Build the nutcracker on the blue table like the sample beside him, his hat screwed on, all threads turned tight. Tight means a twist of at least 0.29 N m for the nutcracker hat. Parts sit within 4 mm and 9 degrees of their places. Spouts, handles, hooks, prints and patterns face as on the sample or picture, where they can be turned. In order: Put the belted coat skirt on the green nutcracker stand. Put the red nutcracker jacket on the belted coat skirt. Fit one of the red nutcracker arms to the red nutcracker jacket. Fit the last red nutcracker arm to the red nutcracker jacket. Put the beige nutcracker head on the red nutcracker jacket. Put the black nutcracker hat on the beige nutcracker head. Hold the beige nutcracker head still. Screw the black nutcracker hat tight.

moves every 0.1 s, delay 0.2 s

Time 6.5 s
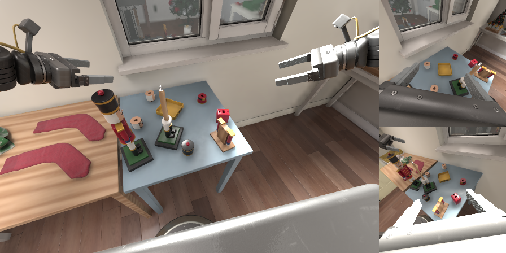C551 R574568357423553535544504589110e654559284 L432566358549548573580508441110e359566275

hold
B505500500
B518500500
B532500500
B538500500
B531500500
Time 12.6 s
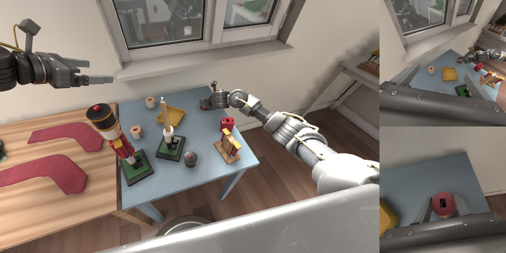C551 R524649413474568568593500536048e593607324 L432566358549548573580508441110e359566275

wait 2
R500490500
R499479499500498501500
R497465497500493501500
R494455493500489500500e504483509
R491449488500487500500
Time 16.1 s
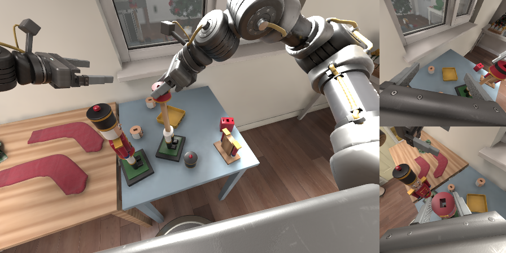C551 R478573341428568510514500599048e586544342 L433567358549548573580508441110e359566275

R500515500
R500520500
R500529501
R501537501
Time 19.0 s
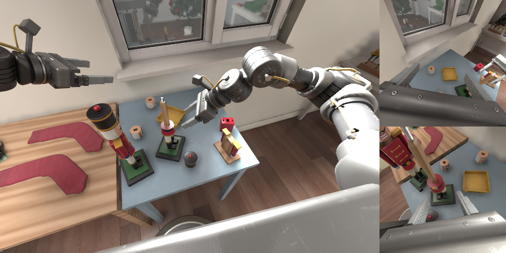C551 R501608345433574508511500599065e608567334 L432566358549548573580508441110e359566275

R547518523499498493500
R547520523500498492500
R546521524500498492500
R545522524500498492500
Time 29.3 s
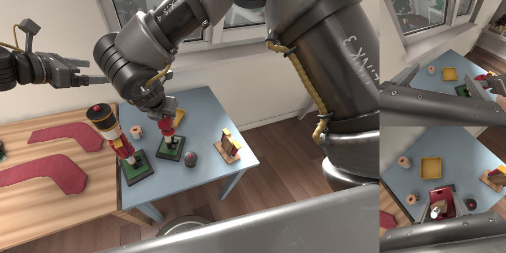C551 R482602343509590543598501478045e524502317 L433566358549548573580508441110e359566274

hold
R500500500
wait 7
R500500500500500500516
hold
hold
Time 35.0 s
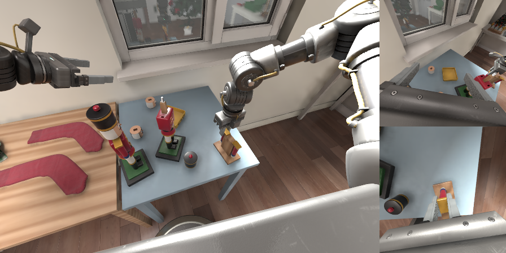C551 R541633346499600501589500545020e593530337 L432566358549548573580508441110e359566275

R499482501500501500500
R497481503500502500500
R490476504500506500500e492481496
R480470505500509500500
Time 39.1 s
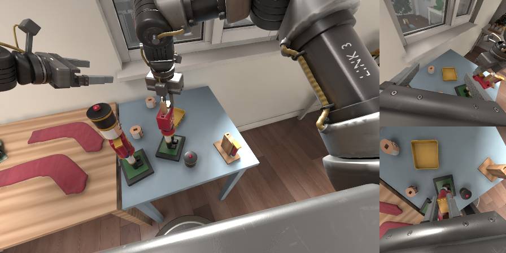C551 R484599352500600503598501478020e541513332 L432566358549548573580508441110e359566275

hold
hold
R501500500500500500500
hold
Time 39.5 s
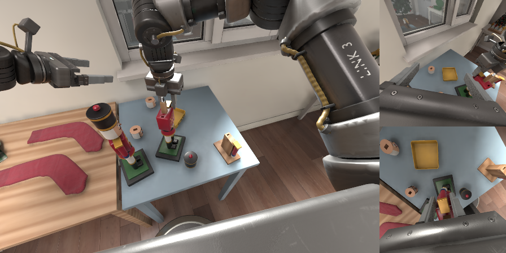C551 R484599351501600504598500478033e540512331 L432566358549548573580508441110e359565275

R500498500
R500490500
R502481499500499500500
R511474494500495500500
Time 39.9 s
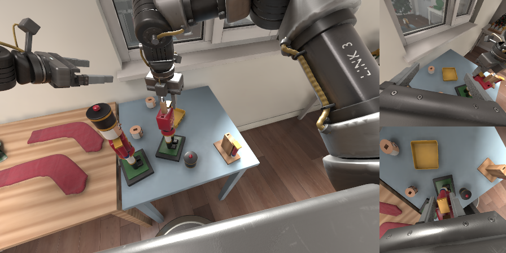C551 R484598351501600503598500478033e541512331 L433566358549548573580508441110e359565275

R522473490501489500508e526475492
R537486485500485500500e540480497
R547501482500482500500
R551513481500481500500
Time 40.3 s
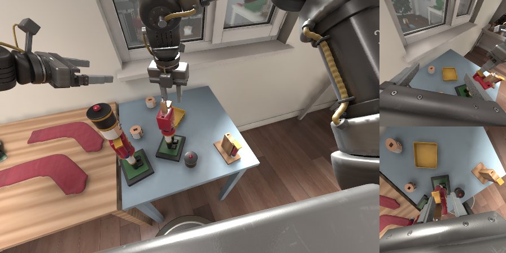C551 R490588349500600505599500489041e546505328 L433566358549548573580508441110e360565275

R550518481500481500500
R548520481500482500500
R547520481500482500500
R548522482500481500500e544509499
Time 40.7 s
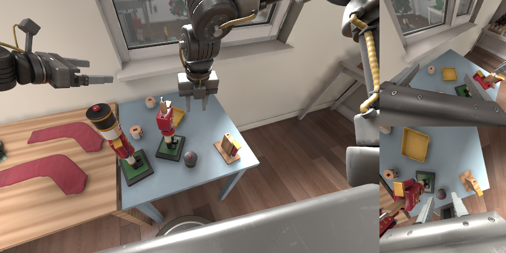C551 R511594341499600505599500516041e567503330 L432566358549548573580508441110e359566274

R548523482500482500500
R546524482500487500500
R545526482500493499500
R544528484
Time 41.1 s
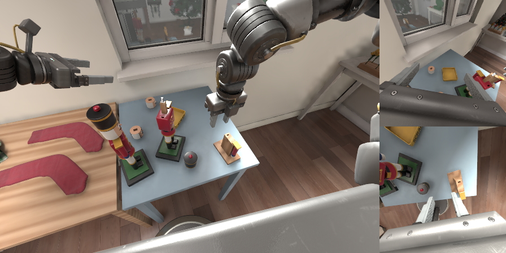C551 R534605332497600505591501542041e592510329 L432567358549548573580508441110e359566275

R538528486
R528525489499500500500
R517520493e513514500
R507511497e504506500
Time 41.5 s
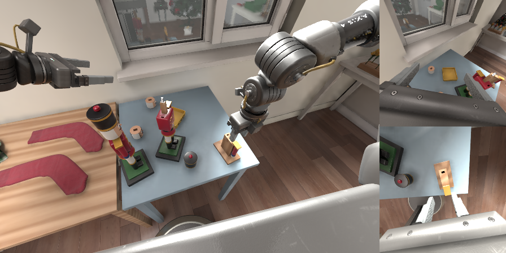C551 R548615326497600505590500544041e603517329 L432567358549548573580508441110e359566275

hold
hold
R500499500
R501501500500500500493
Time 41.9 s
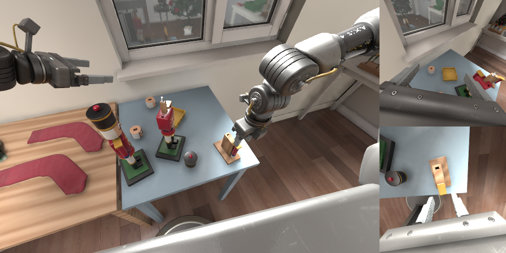C551 R551619325497600505590500545041e607521329 L433566358549548573580508441110e359565275

R500507500
R499515500
R499522501
R500526501
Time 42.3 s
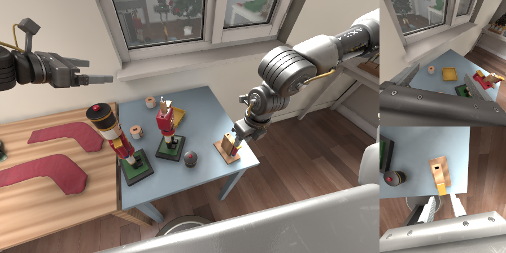C551 R551622325497600505590500545034e606523330 L432566358549548573580508441110e359565275

R501524500500501500500
R500519500
R500510500
R500503500
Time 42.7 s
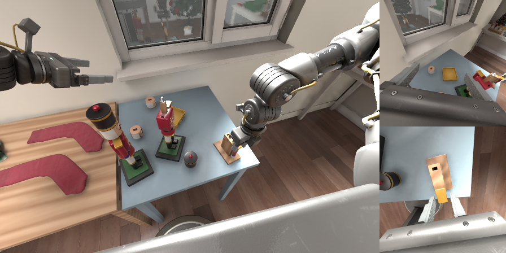C551 R551631325498600504590500544034e604530333 L432566358549548573580508441110e359565275

R500500500
R500500500501500500465
hold
hold
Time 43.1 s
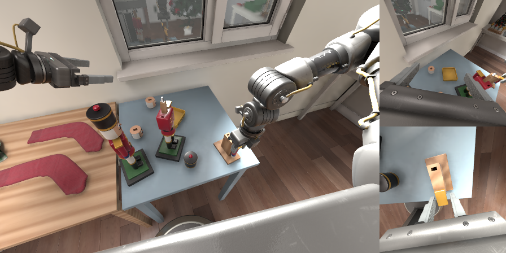C551 R551633326498600505590500544034e604533334 L433566358549548573580508441110e359565275

hold
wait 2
R500493500
R500485500
R500481499
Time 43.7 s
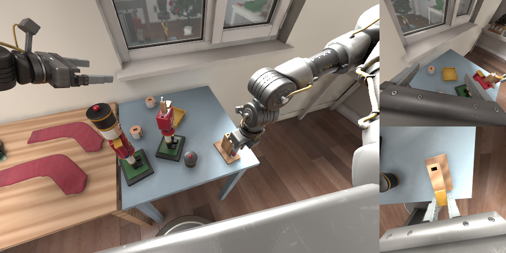C551 R551632325498600505590500544020e604532334 L432566358549548573580508441110e359565275

R500478499500501500500e502480493
R500470500499504500500e503473489
R498460502499507500500e503465484
R492454508499508500500
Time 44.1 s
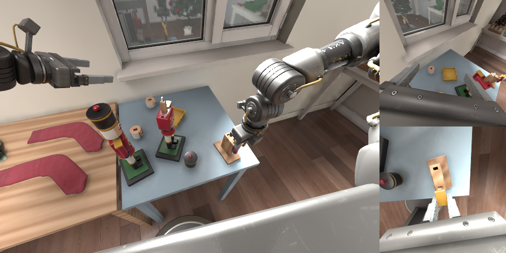C551 R551625325498600505590500543020e605527332 L432566358549548573580508441110e359566275

R484451515500509500500
R476454521500510500500
R470459524500510499500
R462465523500510499500
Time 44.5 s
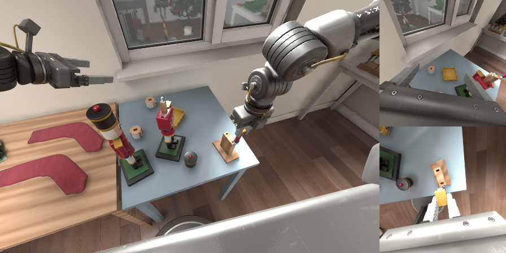C551 R548607329498600505594500533020e605512325 L432566358549548573580508441110e359566275

R456471520500509500500e458479502
R451477514500509500500e453483503
R448482506500510500500e450488504
R445488498500510501500e448492503
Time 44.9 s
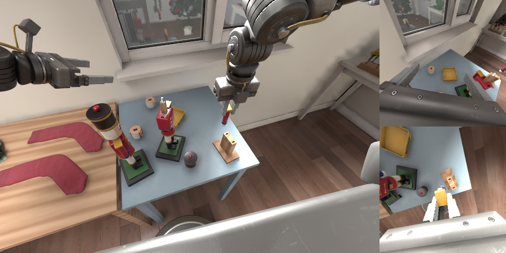C551 R533591338499600505598500519020e591502325 L432566358549548573580508441110e359566274

R444494490500510501500
R446499483500510500500
R448501477500510500500
R451505473500509501500
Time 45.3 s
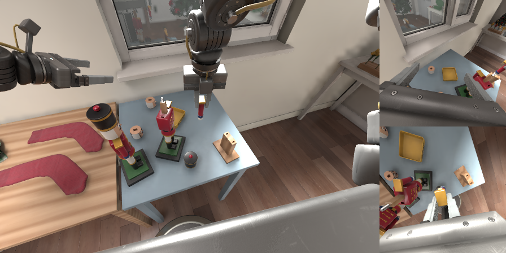C551 R510586338500600504600500504020e569498326 L433567358549548573580508441110e359566275

R454508472500509501500
R457512479499510500500e456508495
R463514490499509500500e461510495
R479512506500507501500
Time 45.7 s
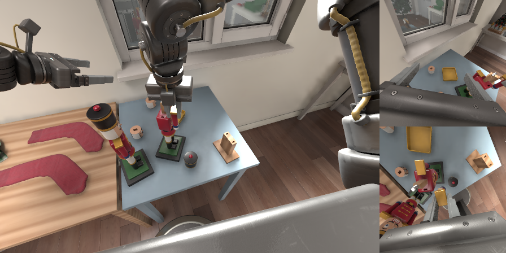C551 R489588327501600504600500490020e548500325 L433566358549548573580508441110e359566275

R495506517500505501500
R503502514
hold
hold
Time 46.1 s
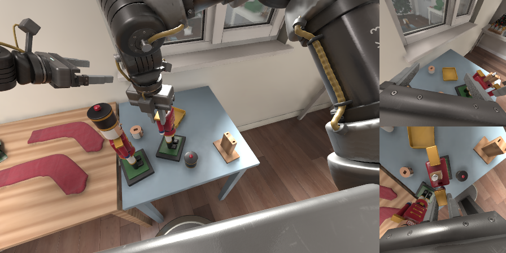C551 R479592328501600503598500479020e538503325 L433566358549548573580508441110e360566275

hold
R500499500
hold
hold
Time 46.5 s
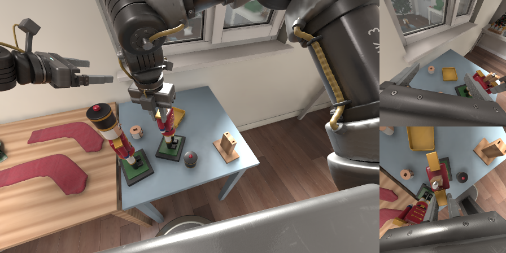C551 R479592329501600503598500479020e539504325 L433566358549548573580508441110e360566275

R501499500
hold
hold
hold
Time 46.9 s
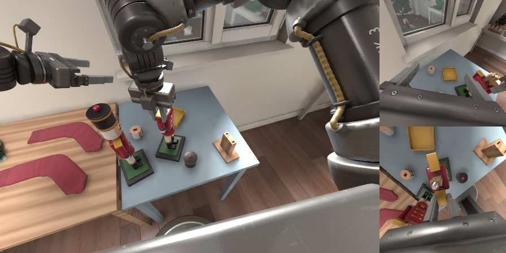C551 R479592330501600503598500479020e538503325 L432566358549548573580508441110e359566275

R500502500501502500500
R499503500501503500500
R499506500
R499508500
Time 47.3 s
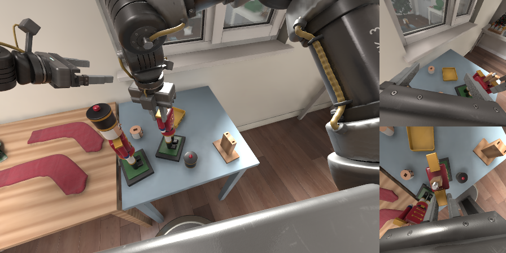C551 R479592330501600504597500477020e538504325 L432566358549548573580508441110e359566275

R500509500
R500508500
R500505500
hold
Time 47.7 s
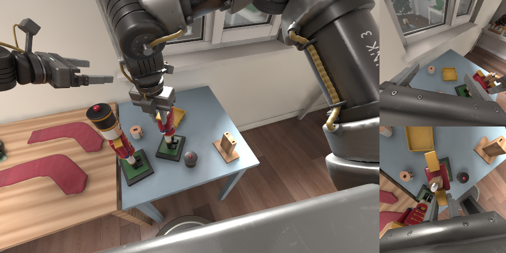C551 R479595330501600504597500476020e538505326 L433566358549548573580508441110e359566275

hold
R500507501
R500511500
R500513500
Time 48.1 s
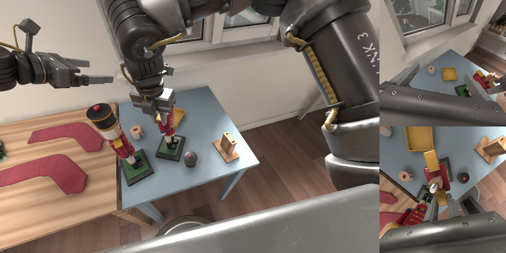C551 R479596330501600504597500476020e537506326 L433566358549548573580508441110e359566275

R501512501
R501509501
hold
hold
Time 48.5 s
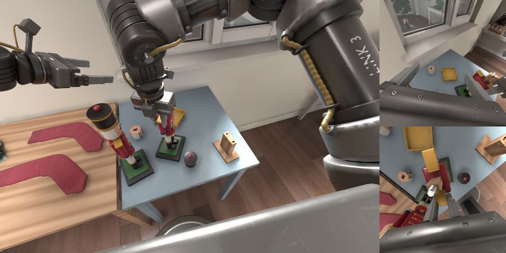C551 R479599330501600505597500476020e536508327 L432566358549548573580508441110e359566275

R500505501
R500501501498500500513
R501500501
hold
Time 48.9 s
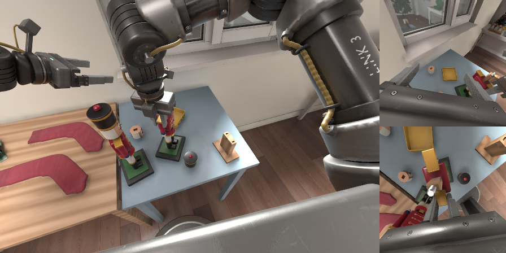C551 R479599330501600505597500476020e537508327 L432566358549548573580508441110e359566275

hold
R500500499
hold
hold
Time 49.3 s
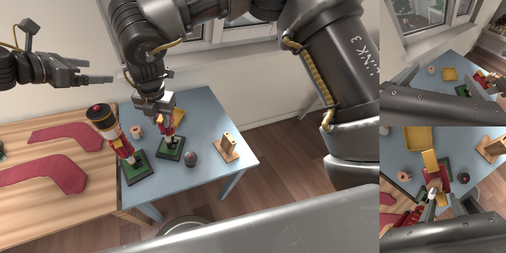C551 R479599330501600503597500476033e537508327 L432566358549548573580508441110e359565275

hold
hold
hold
R499500499
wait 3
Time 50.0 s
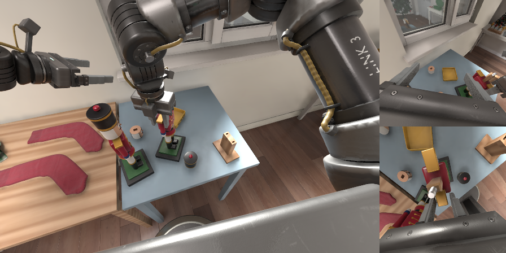C551 R479599330501600503597500476033e537508327 L433566358549548573580508441110e359566275

hold
L500499500
R500499500e501499497 Le500501502
Re502501495 Le501503503
Re502504495 Le501504504
Re503505495 Le502503504
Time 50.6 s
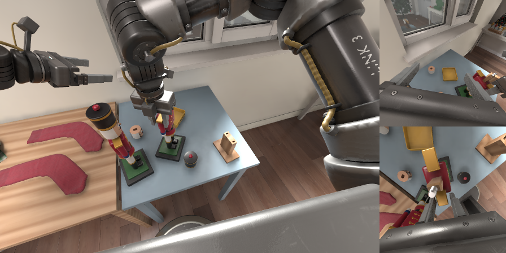C551 R479598329501600503597500476033e537507327 L432565358549548573580508441110e359564275

Re503506494 Le502504505
Re503507493 Le502505505
Re503508492 L500499499e503505505
Re503508492 Le503505505
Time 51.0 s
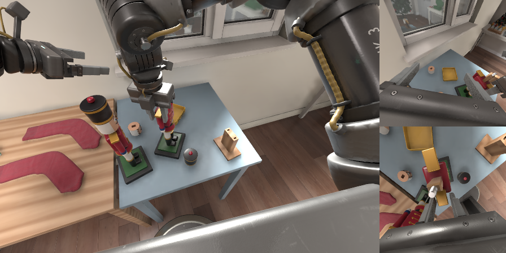C551 R479591329501600503597500476033e538502325 L432558358549548573580508441110e360560276

R501499500e503508492 Le503505505
Re502508492 Le504505505
Re502509492 Le504505505
R500500500e501509491 Le504505504
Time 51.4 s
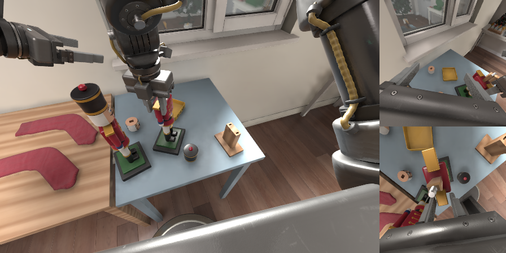C551 R479582330501600503597500476033e539497321 L432550357549548573580508441110e361554278

Re501509490 Le504506504
Re501510490 Le504506504
Re500510490 Le504505504
R500500500e500509491 Le504504503
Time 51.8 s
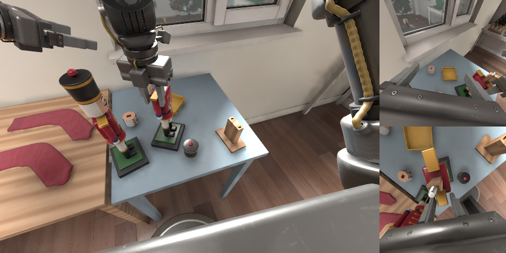C551 R479573330501600503597500476033e540492317 L432541357549548573580508441110e363547280

R500501500e500507493 L500500500e503504502
Re500505495 Le502503501
L501501500
hold
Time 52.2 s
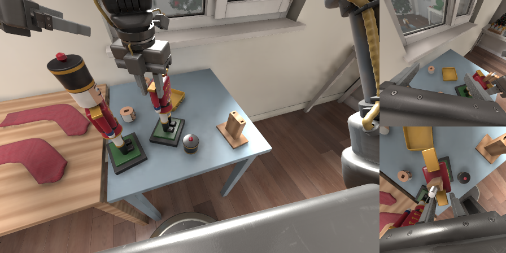C551 R479566330501600503597500476033e540489314 L432534357549548573580508441110e364542281

hold
hold
hold
R500491499e500493490 L501507506499499500462e500500500
R500481499501499500500e500485481 L503516513498498501500e501498500
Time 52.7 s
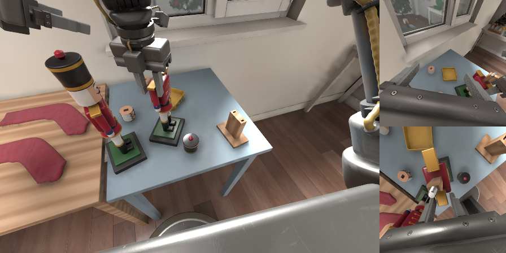C551 R479566330501600503597500476033e540489313 L433533358549548573580508441110e364542282

R502476499503496499500e500482477 L506526521497496501500e502496502
R504477500506491499500 L508534528496495502500e505495505
R507481501508487499500 L509541533495494502500e511503514
R510484502509484499500 L509543535494494502500e516511521
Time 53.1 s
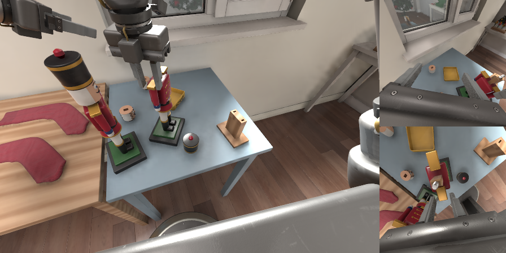C551 R479559329501600505598500478033e540483307 L434539363546550573582507443091e365540282

R513488502510483499500 L509543534495494501500e519512523
R514489501510483500500 L509544534495493502500e520513522
R515490500510484501500e527491496 L509544533495493502500e523515524
R515491501510483502500e529493500 L510544534494493501500
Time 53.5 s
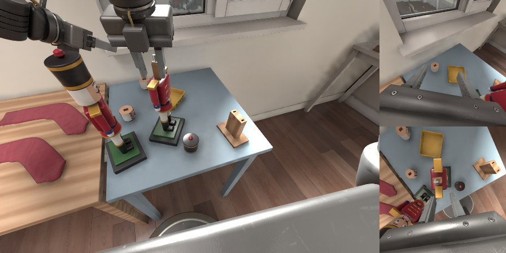C551 R483552330500598518600500500033e545477300 L438556377539557572586505450072e371543289

R515492501510483502500e531494500 L510544534494494501500
R514493501509484502500e532496498 L509544533495494501500
R514492500509484503500 L509544532495494501500
R514493499509483504500 L508545531495494501500
